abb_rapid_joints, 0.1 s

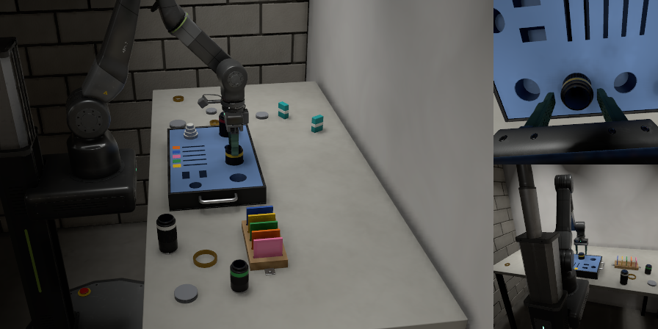R joints -8 34 103 0 43 9, 471 -7 109, -1 0 -100, 2 100 0, 66. Torso joints 485. Base. Camera 291 -1545 903, 12 87 -49, 99 -15 -1
MoveAbsJ [-8.2,33.8,103.4,-0.1,43.1,9.2], vmax, fine, tool0;
g_MoveTo 65.6;
Set_torso [485.4];
Set_base [0.0,0.0,0.0];

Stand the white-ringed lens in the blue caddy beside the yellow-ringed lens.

MoveAbsJ [-5.3,28.0,103.6,-0.1,48.7,6.4], vmax, fine, tool0;
Set_base [-0.1,0.2,0.0];
